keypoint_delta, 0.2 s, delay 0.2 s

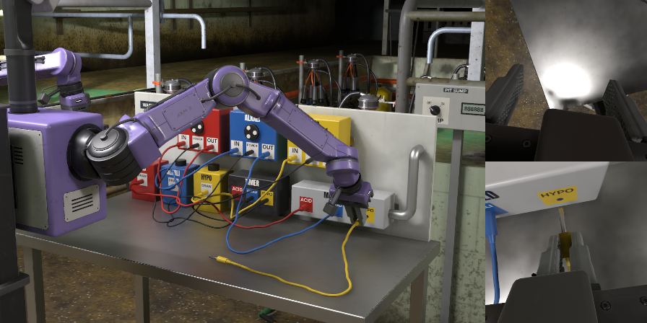R 300 528 1701, 30 82 49, 85 0 -52, 13. L -465 358 1951, 15 99 9, 55 0 -83, 94. Base. Camera 610, 0 22 98, 100 0 0

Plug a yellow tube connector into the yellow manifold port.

R508500514511500492488500506 L500500500 B500500500
